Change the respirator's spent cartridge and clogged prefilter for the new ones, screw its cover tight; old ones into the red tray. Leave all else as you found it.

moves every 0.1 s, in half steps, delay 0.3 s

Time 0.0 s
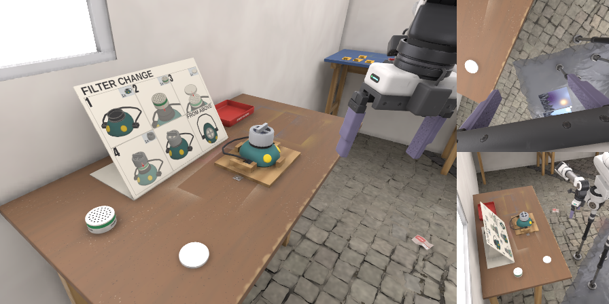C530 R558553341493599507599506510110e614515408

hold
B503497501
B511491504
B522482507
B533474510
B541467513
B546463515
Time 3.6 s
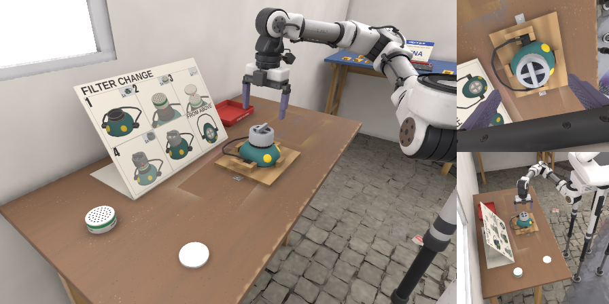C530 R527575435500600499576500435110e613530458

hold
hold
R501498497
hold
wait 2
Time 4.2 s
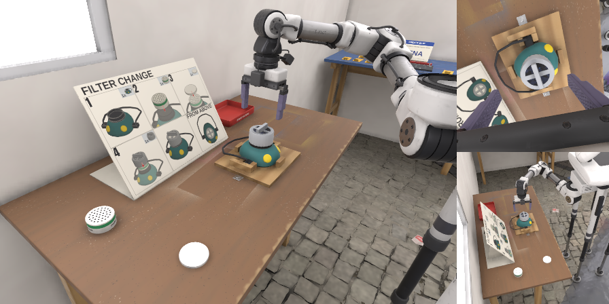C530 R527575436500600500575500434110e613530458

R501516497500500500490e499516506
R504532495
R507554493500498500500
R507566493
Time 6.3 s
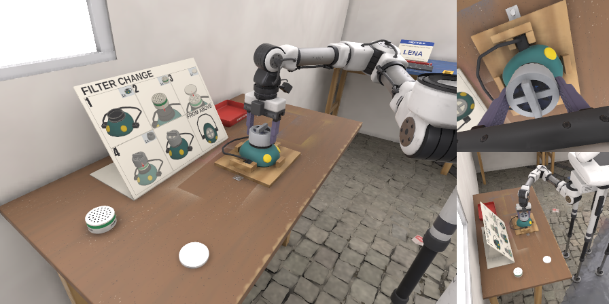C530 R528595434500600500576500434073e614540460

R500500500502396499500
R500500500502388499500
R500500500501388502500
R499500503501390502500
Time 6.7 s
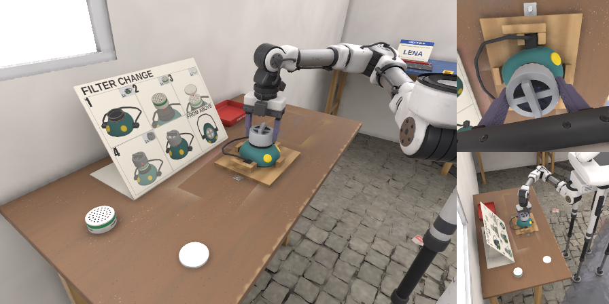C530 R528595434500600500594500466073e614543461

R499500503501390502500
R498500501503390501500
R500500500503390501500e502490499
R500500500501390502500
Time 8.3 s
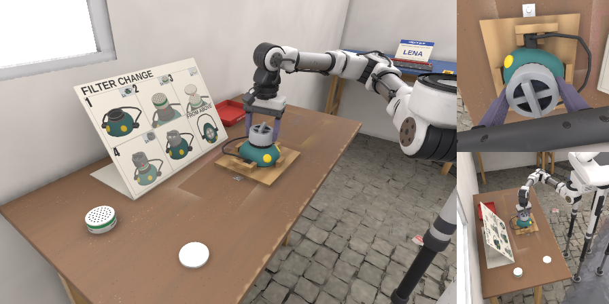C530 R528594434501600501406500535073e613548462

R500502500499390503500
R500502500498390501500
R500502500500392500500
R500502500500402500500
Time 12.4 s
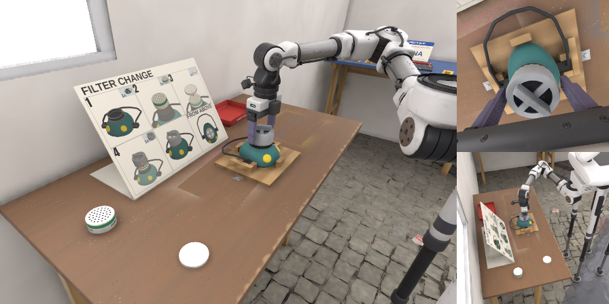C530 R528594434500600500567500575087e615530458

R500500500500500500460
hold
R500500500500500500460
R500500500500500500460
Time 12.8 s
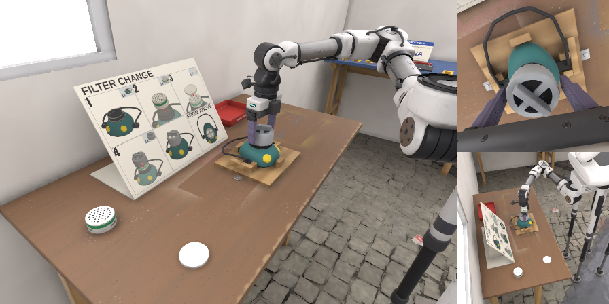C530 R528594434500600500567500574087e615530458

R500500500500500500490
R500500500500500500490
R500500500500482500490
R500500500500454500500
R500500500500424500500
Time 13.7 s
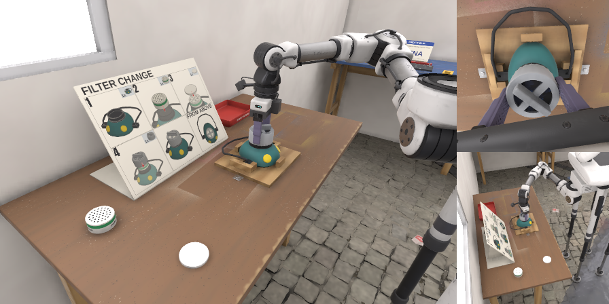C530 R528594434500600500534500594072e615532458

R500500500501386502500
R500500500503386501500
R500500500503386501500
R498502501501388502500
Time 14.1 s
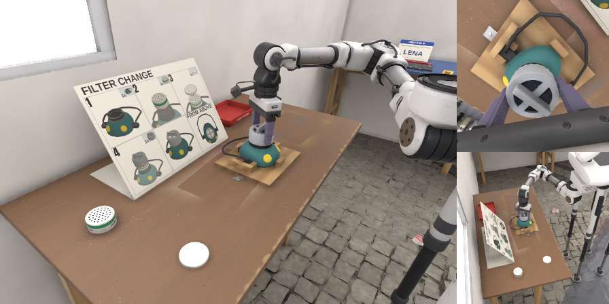C530 R528594434500600500457500590072e614540460

R498502501500388500500
R498502501501386502500
R500502500501386502500
R500500500501388502500e504494499
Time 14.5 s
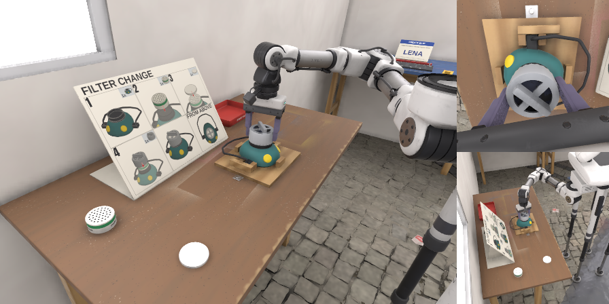C530 R528594434500600500405501532072e613545462

R498502501501388502500
R498502501501386502500
R498502501501386502500
R498502501499394503500
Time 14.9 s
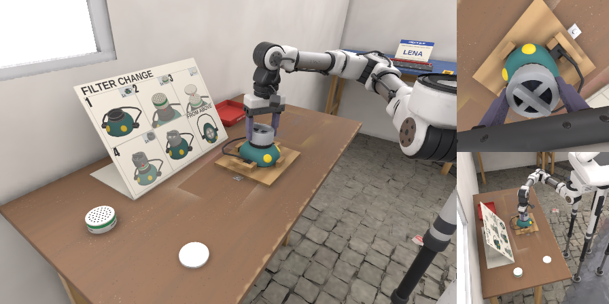C530 R528594434501600500411501454072e612548462

R500502500499408503500
R500502500499434503500
R500502500501466502500
hold
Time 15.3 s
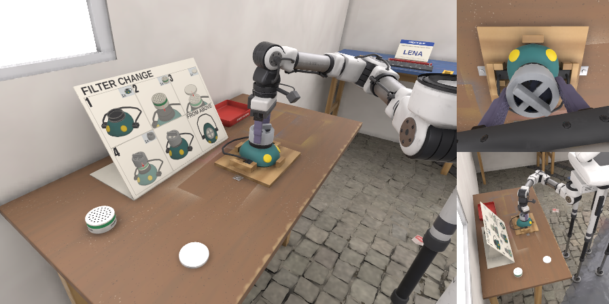C530 R528594434501600500469500405072e612551462

hold
R498502501499500503514
hold
hold
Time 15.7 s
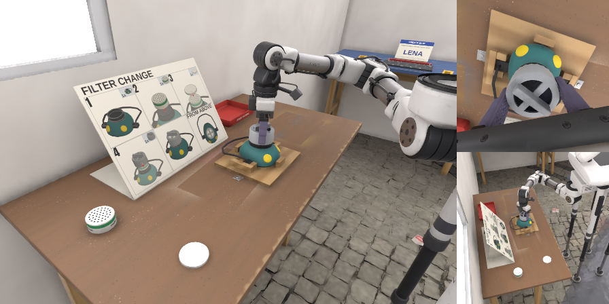C530 R528594434501600500491500400072e612553462

R500502500500502500500
hold
hold
R499500498501506502500
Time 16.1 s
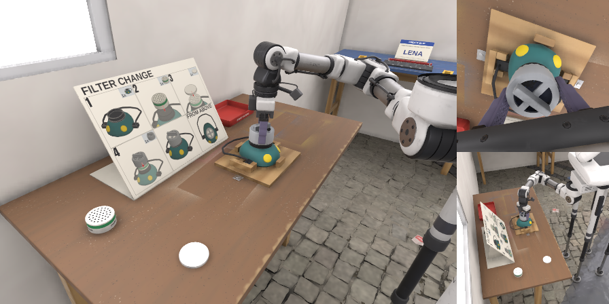C530 R528594434500600500491500400076e612553462

R499500498500532500500e509460496
R500500500498562501500e514444493
R501498502498588501500
R500500500500604500500
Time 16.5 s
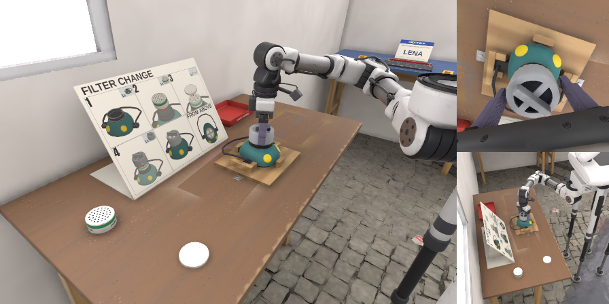C530 R528594434500600500487500401086e612553462

R499500498500612500500
R499500498498612501500
R500500500498612501500
R500500500498612501500
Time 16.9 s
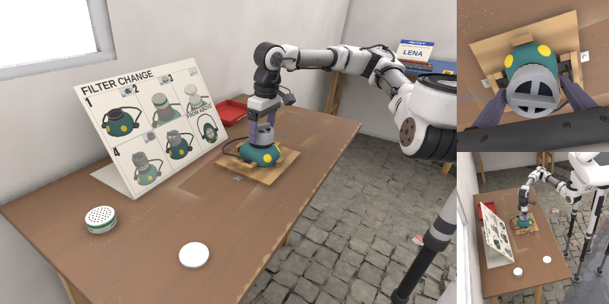C530 R528594434500600500430501429086e614543461

R500500500499614498500e502482496
R500500500499614498500
R498500501500612500500
R500498500498612501500
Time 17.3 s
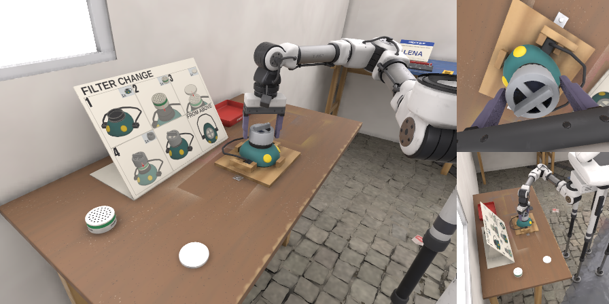C530 R528594434500600500400500501086e615537460

R502500499498612501500
R500500500500614500500
R500500500500614500500e501482494
R500500500500612500500e500518507
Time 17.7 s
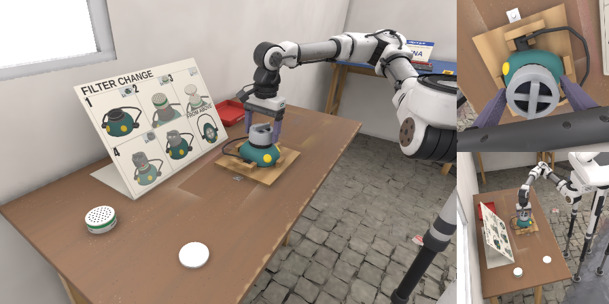C530 R528594434500600500431500572086e615532458

R500500500498612501500
R500500500498610501500e499490496
R500500500500600500500e500500500
R500500500500582500500e498514504
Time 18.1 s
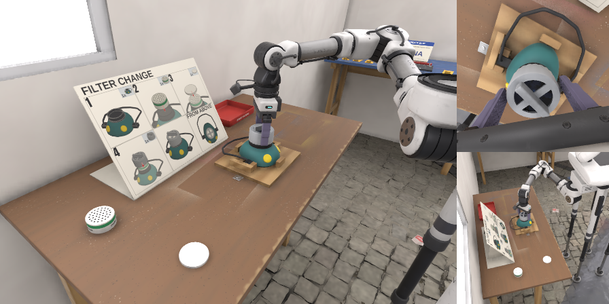C530 R528594434500600500504500600086e615529458

R498500501500550500500
R500500500
hold
R500500500500500500460
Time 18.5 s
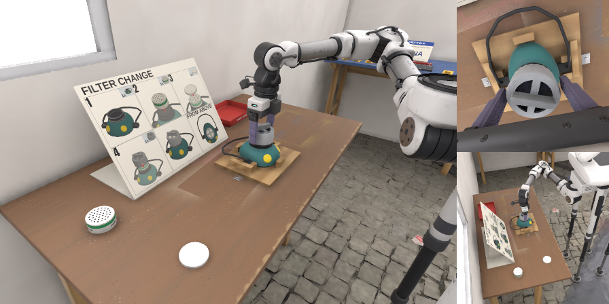C530 R528594434500600500564500577086e615530458

R500500500500500500460
R500500500500500500460
hold
R500500500500500500460
R500500500500500500490
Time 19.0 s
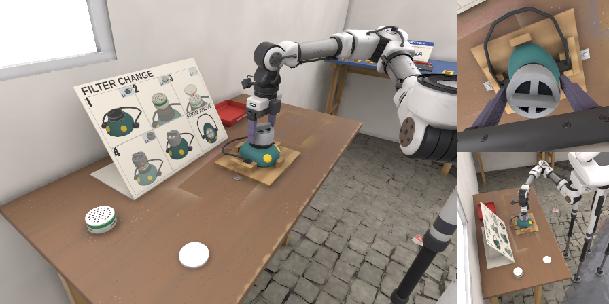C530 R528594434500600500567500574086e615530458

R500500500500494500490
R500500500500468500490
R500500500500438500500
R500500500500410500500
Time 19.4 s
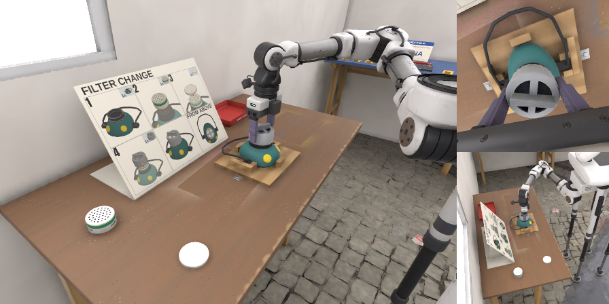C530 R528594434500600501567500574073e615530458

R500500500500396500500
R500500500500390500500
R500500500502388499500
R500500500502386499500
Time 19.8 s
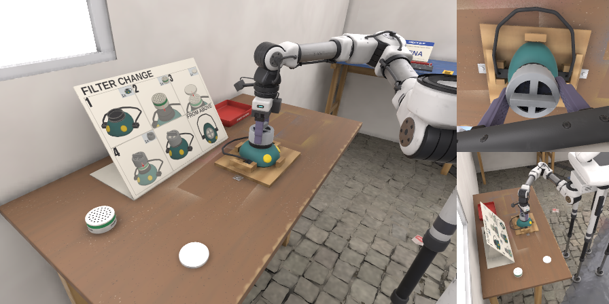C530 R528594434500600500525500597073e615533459

R500500500500386500500
R501500502501386502500
R500500500501388502500
R498500501503388501500
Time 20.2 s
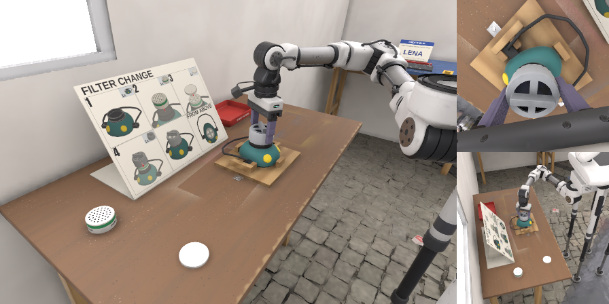C530 R528594434500600500448500585073e614540460

R498500501503386501500
R498500501501386502500
R500500500501388502500e501508502
R498500501501388502500e504492499
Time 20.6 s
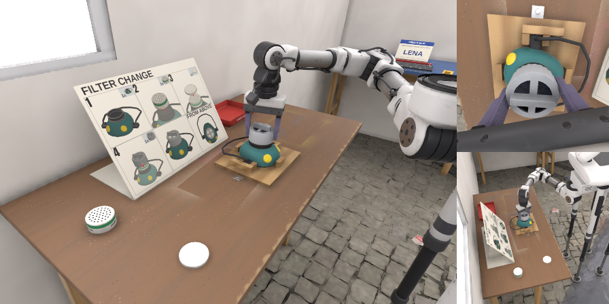C530 R528594434501600500402501522073e613546462

R498500501501386502500
R498502501501386502500
R500502500501390502500
R500500500499400503500
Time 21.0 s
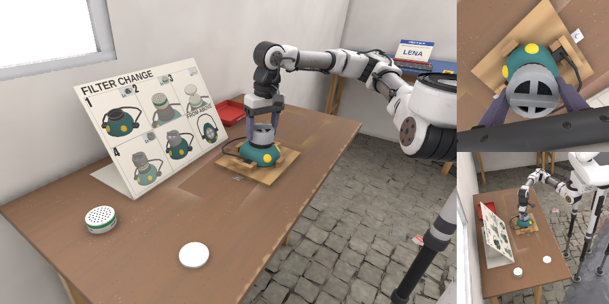C530 R528594434501600500416501445073e613547462

R500500500499418503500
R500496500501450502500e502494499
R500490500e503476498
R500486500e502468496
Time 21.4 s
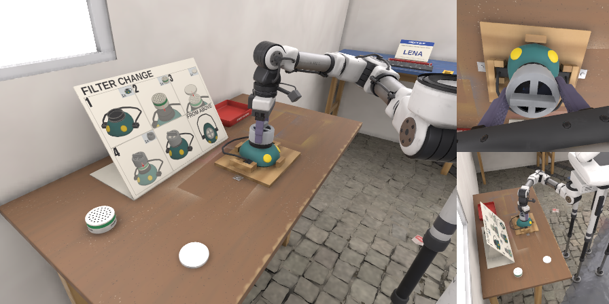C530 R528593434500600500476500403073e612551462

R500488500e502472496
R500492500e503482498
Re502492499
hold
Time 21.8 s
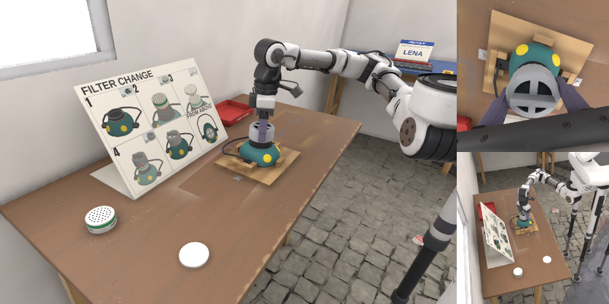C530 R528592434500600501490501401073e613548462

hold
R500480500
R504458502500504500500
R514448517500532500500
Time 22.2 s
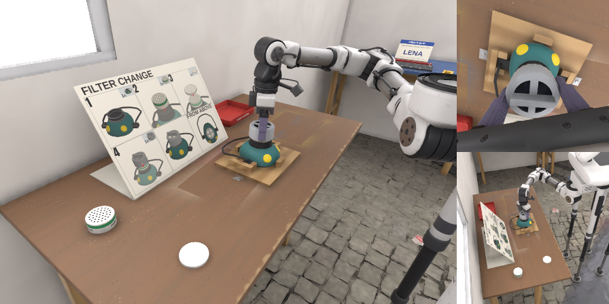C530 R528591434500600500490500401073e613546462

R525452534497562499500
R532466546497582499500
R535482549500590500500
R536492551500594500500
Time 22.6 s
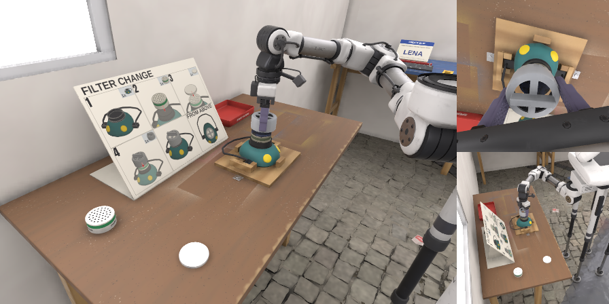C530 R530583437500600501475501403073e614542461

R537496552500594500500e552470480
R537498552499592498500
R537500550499592498500
R536502551500594500500
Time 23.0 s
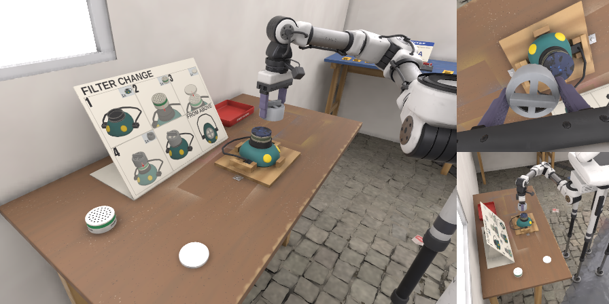C530 R537579447500600500422500437073e624536458

R536504551501594502500
R536508551500592500500
R536512551500592500500
R536520551500594500500
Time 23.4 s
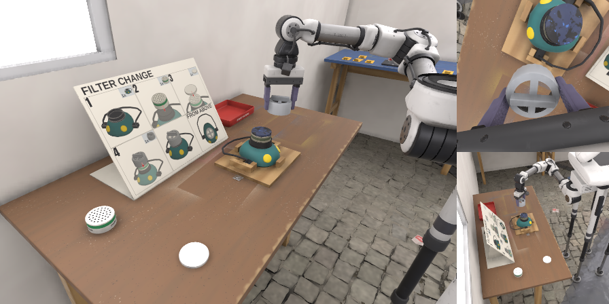C530 R545579457500600500400500499073e633531454

R535532549500592500500
R532552546500582500500
R527572537500566500500
R516588521500540500500
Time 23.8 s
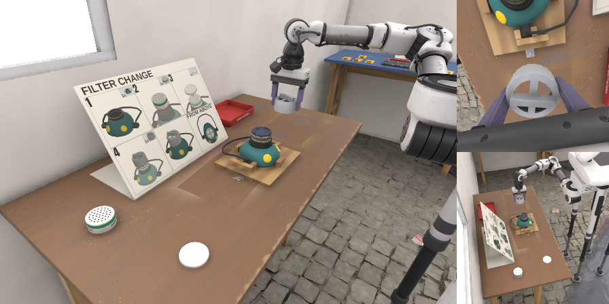C530 R552583467500600500421500561073e640528450

R505592508
R498586501
R498574501
R500554500
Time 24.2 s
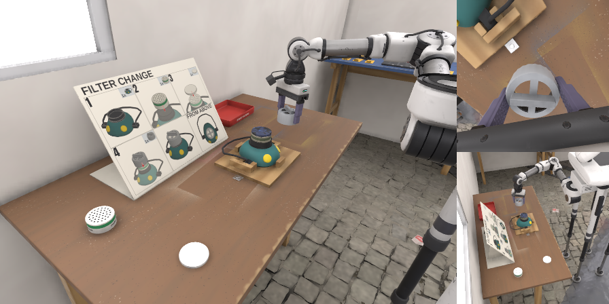C530 R557598474500600500451501587073e643531450

R499532498
R499514498
R500504500
hold
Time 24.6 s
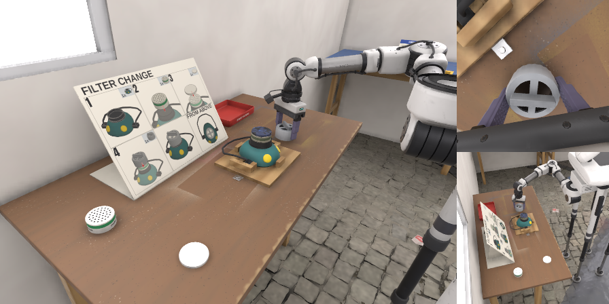C530 R557612474500600500450500587073e643538452

hold
R500502500500502500520
hold
hold
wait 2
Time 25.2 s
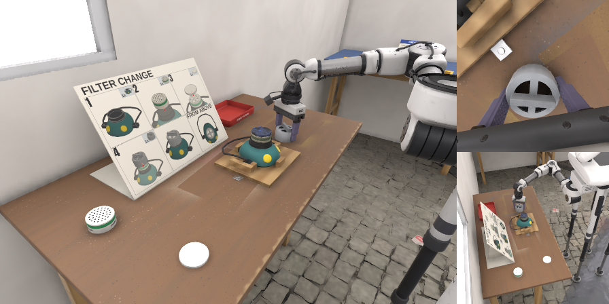C530 R557613473500600500451501587073e643539453

hold
hold
hold
R500488500
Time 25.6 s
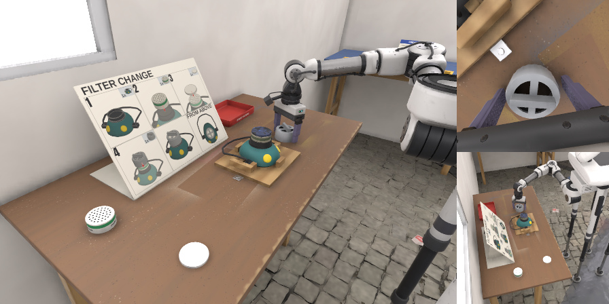C530 R557613473500600500451501587093e643539453

R500470500
R500442500500500500497
R499414498
R495396489502508503500
R486394476503518505500e505456482
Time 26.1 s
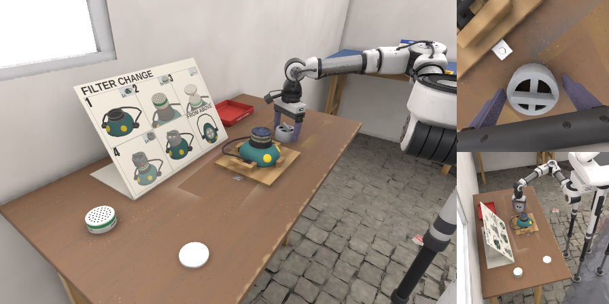C530 R557610473500600500451500587093e643538452

R474404457505534508500e504472488
R462420439507550514500e502492496
R455440424506562520500e501494497
R451460418505566523500e493500504
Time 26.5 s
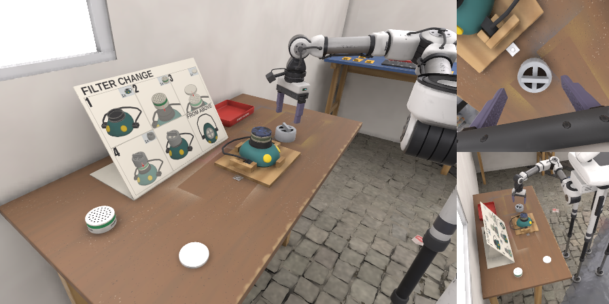C530 R556591471498600502456498590090e644529449

R448476417505568526500e486500507
R447488415501568528500e478494507
R448494417498566530500e471504514
R448496417496566531500e461500516
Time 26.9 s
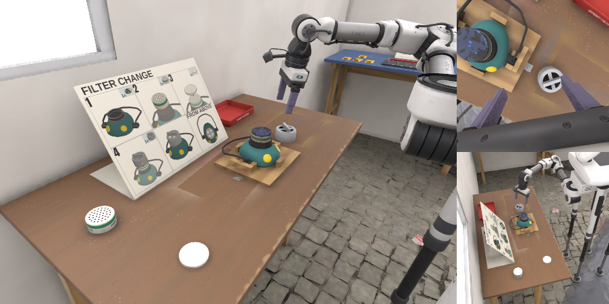C530 R547578457488599510496490599090e644527448

R454500427496558527500e456510524
R465500444495544522500e459506517
R480498465495526515500e476506511
R493500486497512507500
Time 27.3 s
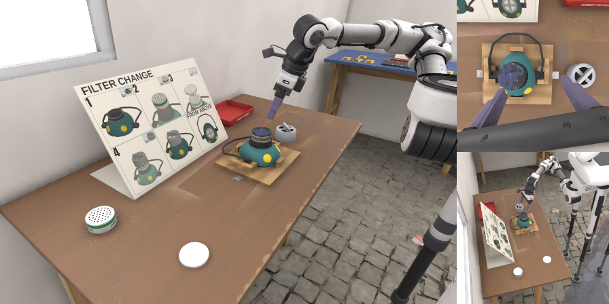C530 R536576440475595520544493590090e638527451

hold
R500502500500500500500
R500500500
R498508504500500500483
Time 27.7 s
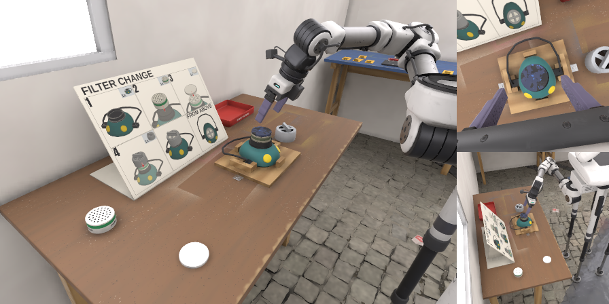C530 R531575432469592524563500578090e632527453

R491524508
R487542513
R482556517
R484554515
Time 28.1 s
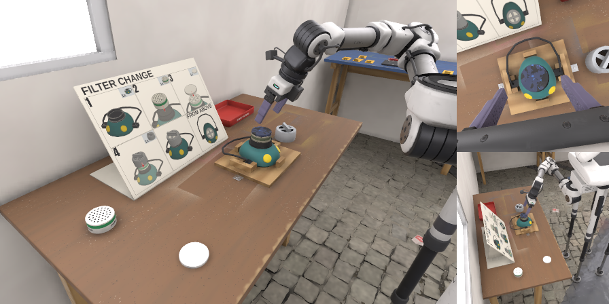C530 R531577433469592524563500578090e631527453

R486540512
R493522507
hold
hold
